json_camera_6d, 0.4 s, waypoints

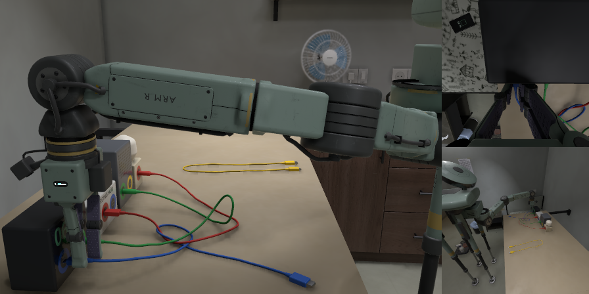R -200 152 590, 0 96 27, 8 -27 96, 12. Base. Camera 354, 0 -96 -26
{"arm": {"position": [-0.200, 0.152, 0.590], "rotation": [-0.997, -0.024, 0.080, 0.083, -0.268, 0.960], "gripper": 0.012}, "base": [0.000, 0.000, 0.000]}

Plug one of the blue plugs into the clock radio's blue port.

{"arm": {"position": [-0.214, 0.153, 0.591], "rotation": [-0.996, -0.038, 0.075, 0.082, -0.265, 0.961], "gripper": 0.000}, "base": [0.000, 0.000, 0.000]}
